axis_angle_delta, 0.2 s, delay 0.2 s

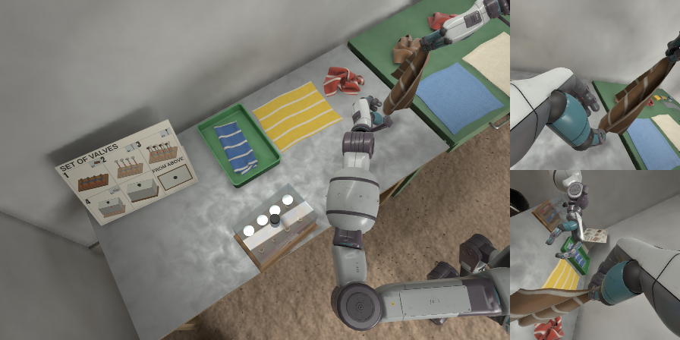R 781 -59 426, 50 11 -86, 9 98 17, 0, tips 20 52 154, 27 64 155, 6 61 154. L 743 126 267, -14 -81 -57, -99 17 0, 38, tips 21 -29 153, 30 -87 155, 6 -87 155. Base. Camera 415 822 1268, 37 -20 -91, -58 -81 -6

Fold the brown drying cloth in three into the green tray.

right position: 0.0 0.0 0.0; rotation: -0.59 -0.30 0.75 0.1; thumb: 0.6 3.3 -1.4; index: 0.1 -2.1 -0.9; middle: 0.1 -1.0 -0.5
left position: 0.0 0.0 0.0; gripper: 3.8; thumb: 0.0 0.0 0.1; index: 0.0 0.0 0.0; middle: 0.1 -0.1 0.0
base: 0.0 0.0 0.0
